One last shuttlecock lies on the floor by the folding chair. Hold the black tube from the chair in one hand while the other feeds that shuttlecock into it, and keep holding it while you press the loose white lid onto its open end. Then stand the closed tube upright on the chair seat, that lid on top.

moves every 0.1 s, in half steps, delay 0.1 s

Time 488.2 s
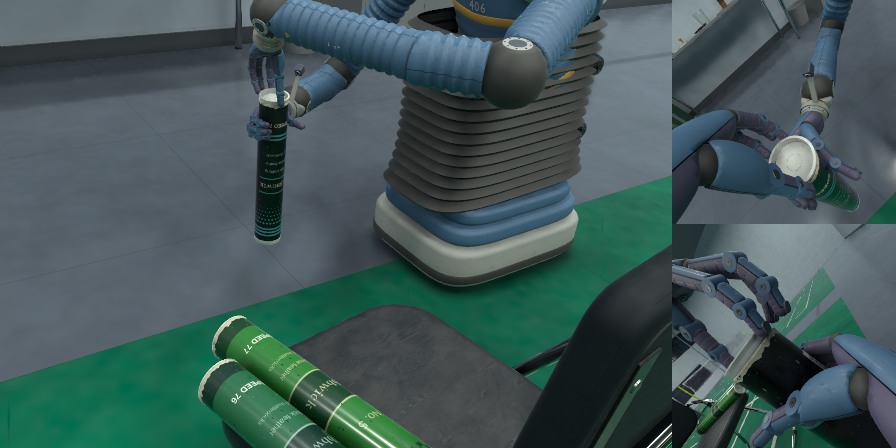C530 R481640615535494407407504465065t510503644i522584642m506580642r491582637e520660787 L477623612514599506537501407075t519474648i524393643m506376642r489402638e579574523

hold
L500496500
hold
hold
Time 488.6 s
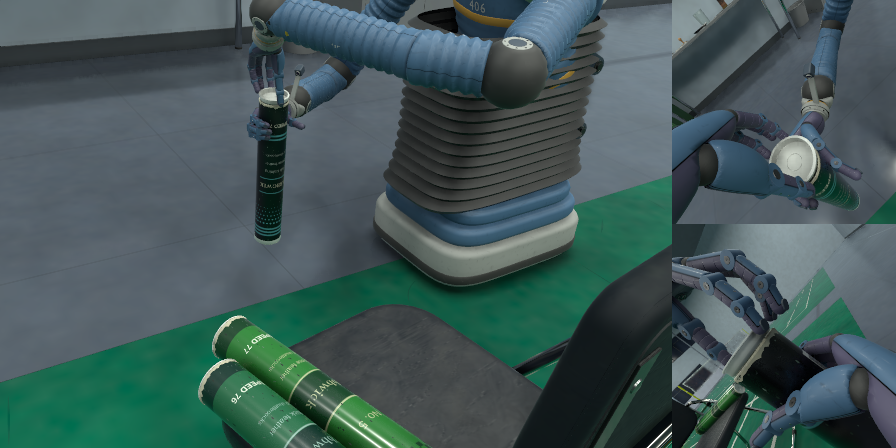C530 R481640615535494407407504465064t510503644i522584642m506580642r491582637e520660787 L476622612514599506537501407075t519474648i524393643m506376642r489402638e579574523

Rt501511502i500490499m500499500
Rt501523502i499484498m500496499r500497500
Rt501530502i499480497m500494498r500496500
Ri499480497r500495500
Rm500495499r500494499
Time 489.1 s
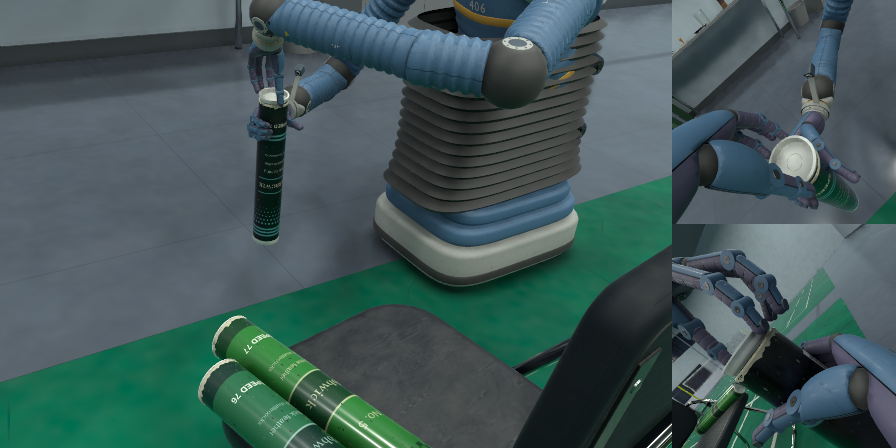C530 R481640615535494407407504465057t509509646i522583641m506578641r491582637e520660787 L476622612514599506537501407075t519474648i524393643m506376642r489402638e579574523

Rt502523500i499480497
Rr500494499
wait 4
L501498502500500503500
L501500502498500504500
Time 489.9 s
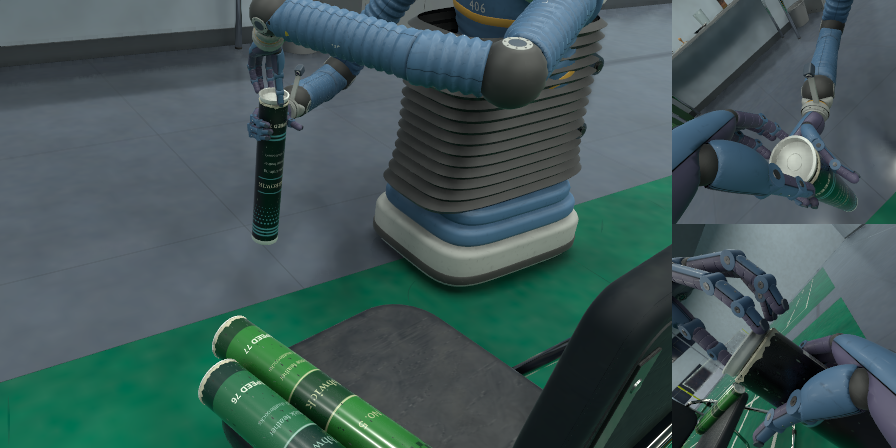C530 R481640615535494407407504465057t509508645i522583641m506577641r491582637e520660787 L476622612514599506537501407075t519474648i524393643m506376642r489402638e579574523

L503500500
Rt503525501 L503500500498500501500
hold
L501498502498500501500
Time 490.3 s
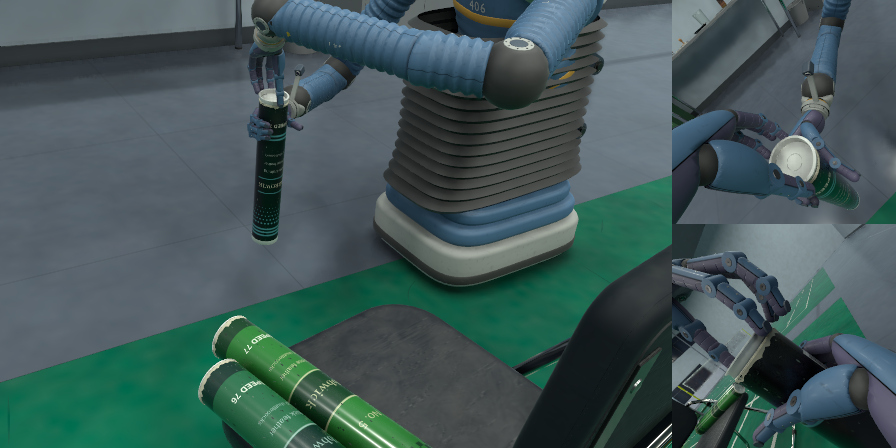C530 R481640615535494407407504465057t509508645i522583641m506577641r491582637e520660787 L476623612512599505537500407075t519474648i524393643m506376642r489402638e579574523

hold
hold
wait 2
L503498500500500497500
L502498499500500494500
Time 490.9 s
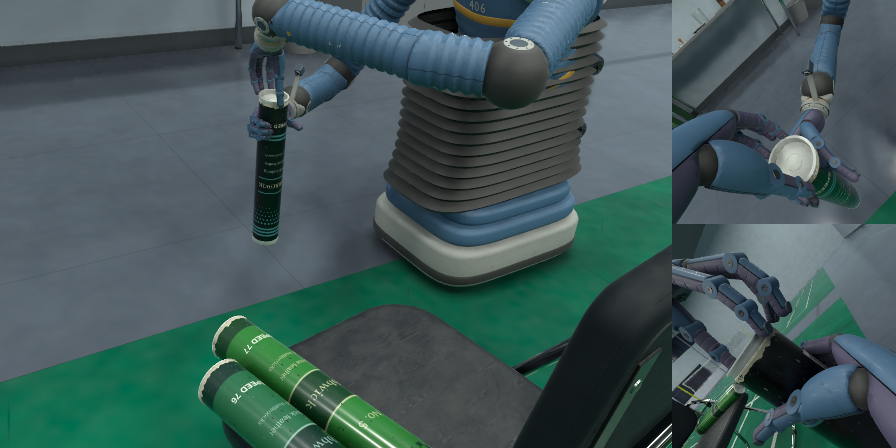C530 R481640615535494407407504465056t509509646i522583641m506577641r491582637e520660787 L476623612512599505537500407075t519474648i524393643m506376642r489402638e579574523

hold
hold
hold
L501496502499500498500
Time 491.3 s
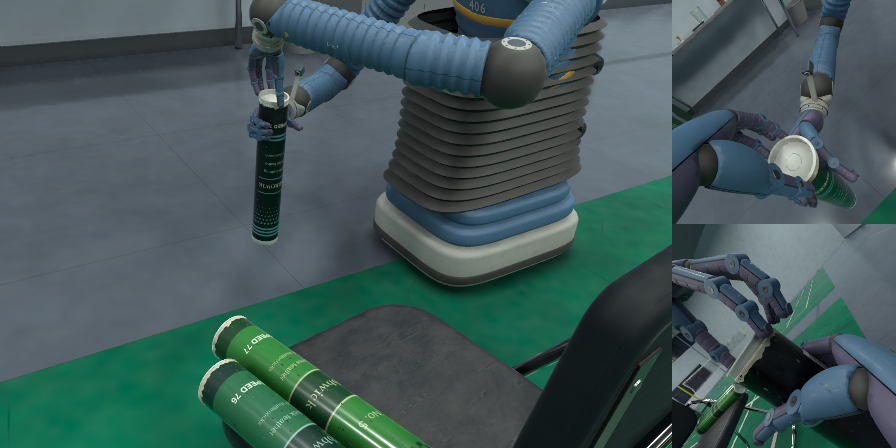C530 R481640615535494407407504465056t509509646i522583641m506577641r491582637e520660787 L476623612514599505537499407074t519474648i524393643m506376642r489402638e578574523

hold
L501494502500500497500
L502494499499500496500
L500494500499500496500
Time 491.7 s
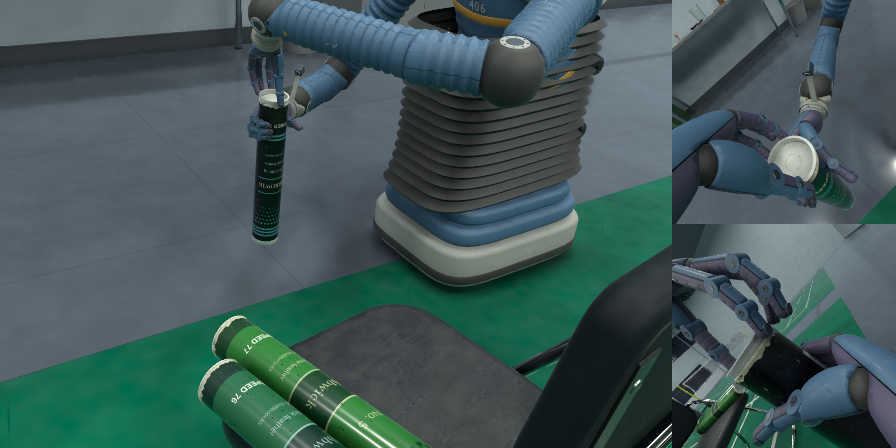C530 R481640615535494407407504465056t509509646i522583641m506577641r491582637e520660787 L477623612516599505537498407074t519474648i524393643m506376642r489402638e578573523

L500496500499500496500
L501496502497500497500
L501498502496500498500
hold
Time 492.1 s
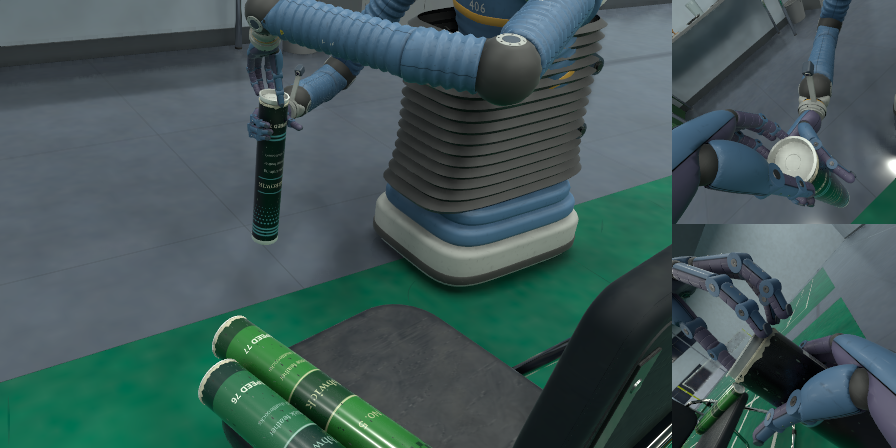C530 R481640615535494407407504465056t509509646i522583641m506577641r491582637e520660787 L477622612519598503537496407074t519474648i524393643m506376642r489402638e576573524

L501500502499500498500
hold
Rt504523501i498480497m501496499
hold
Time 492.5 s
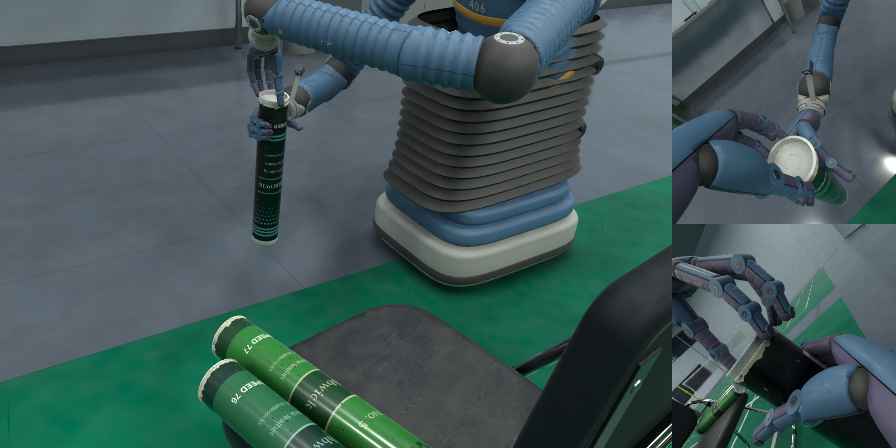C530 R481640615535494407407504465056t509509646i522583641m506577641r491582637e520660787 L476623612520598502537495407074t519474648i524393643m506376642r489402638e575572524

hold
Lt500502500i497498499
hold
Li497497498
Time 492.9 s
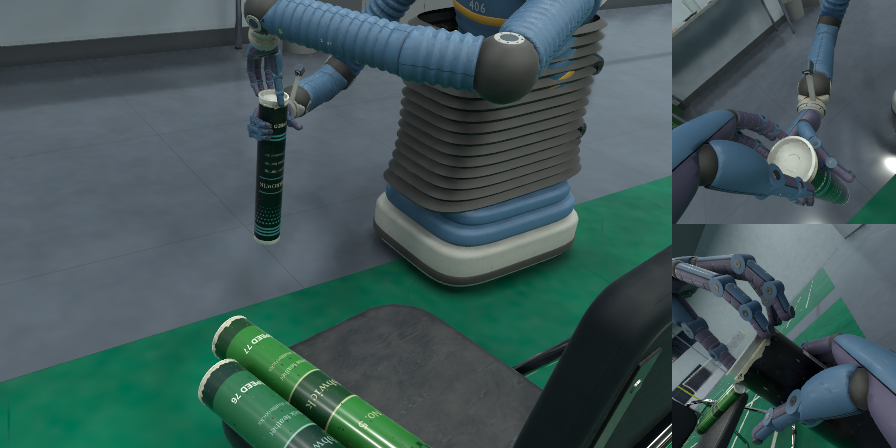C530 R481640615535494407407504465055t511510646i521583641m506577641r491581637e520660787 L477623612520598502537495407076t518475648i523392642m506376642r489402638e575572524

Rt501522500 Lt500502500i500500499
Li501501500
Li502502501
Lt500502499
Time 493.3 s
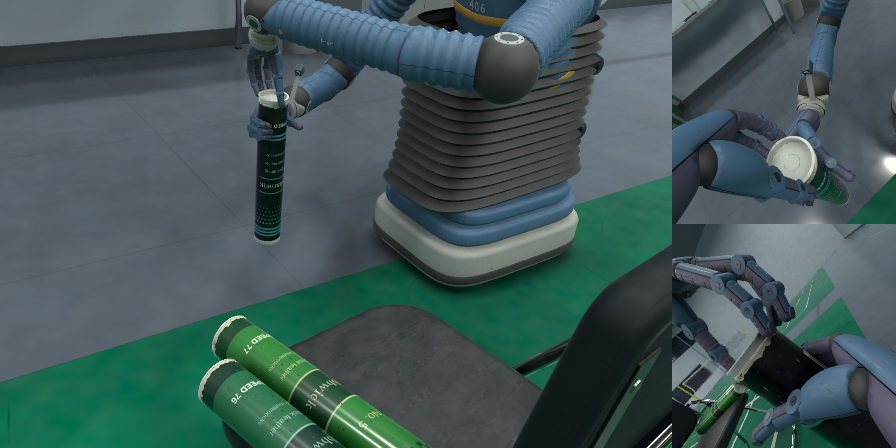C530 R481640615535494407407504465057t510508646i521583641m506577641r491581637e520660787 L477623612520598502537495407078t518477648i522391641m506376642r489402638e575572524

hold
hold
L498496504t499506498
L497494505
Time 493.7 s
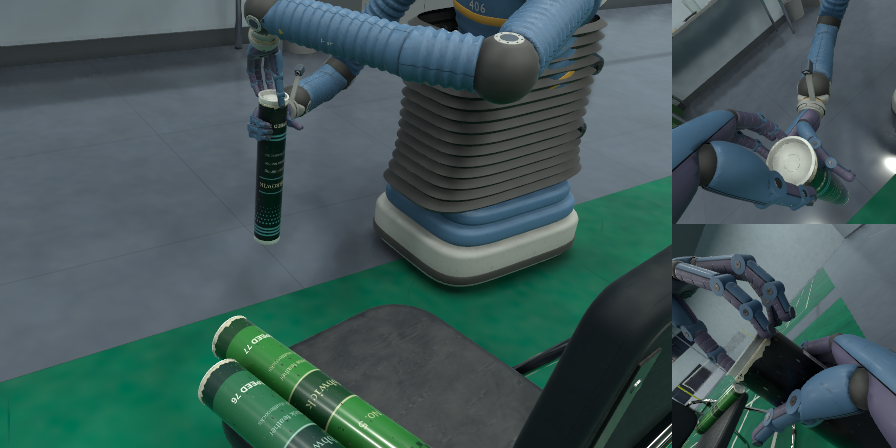C530 R481640615535494407407504465057t510508646i521583641m506577641r491581637e520660787 L476623612520598502537495407080t518479647i523392642m506376642r489402638e575572524

L498488504503500503500t498513498
L501484502504500505500t497520498e506500498
L506482498508500509500t497521497e519506492
L508482493513498515500t498517497e534516484
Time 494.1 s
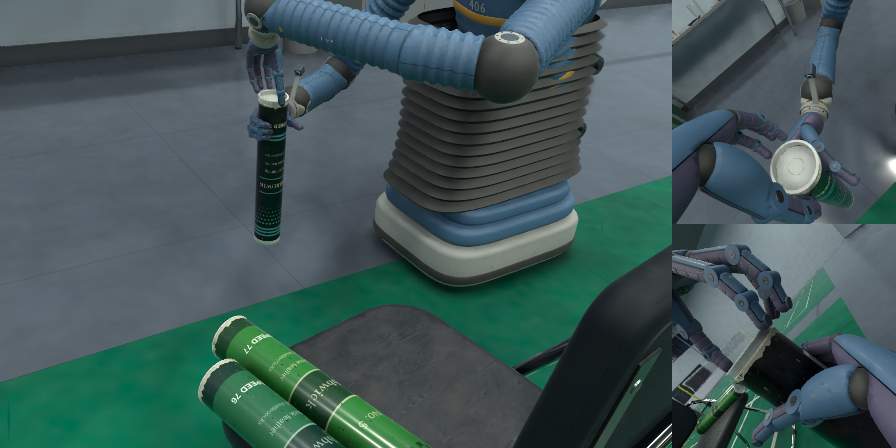C530 R481640615535494407407504465057t510508646i521583641m506577641r491581637e520660787 L476621613518598504537497407097t516497645i523392642m506376642r489402638e575572524

Rt501524501m500497500r500495500 L515490484514498517500t499511497
L522496476514498517500
L528502468512498514500t500503499
L531506466509498511500t500502500
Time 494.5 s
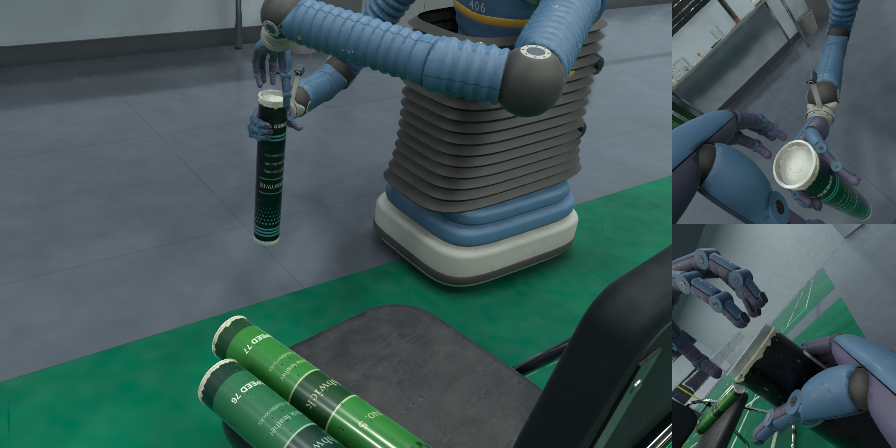C530 R481640615535494407407504465055t509510646i521583641m506577642r490582637e520660787 L479620610505599514538511408111t514511641i523392642m506376642r489402638e585576520

L528508468
L522506473501500502500
L511504485
L505500496500500500500
